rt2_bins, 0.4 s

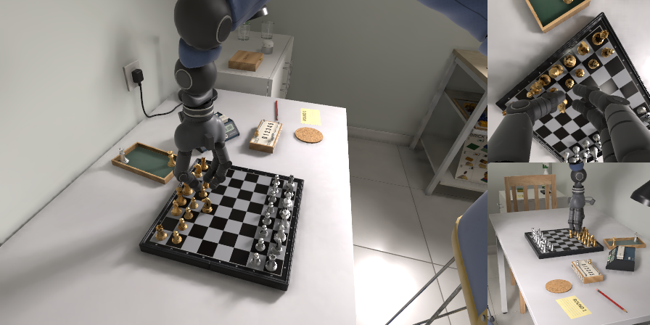R 697 -101 78, 0 0 -100, -58 -81 0, 12, tips 0 -18 177, 15 16 178, -15 17 178. Camera 442 338 532, 26 -74 -62, -93 -36 4

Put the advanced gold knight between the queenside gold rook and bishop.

0 108 152 146 129 127 149 235 128 128 128 128 128 128 128 128 128
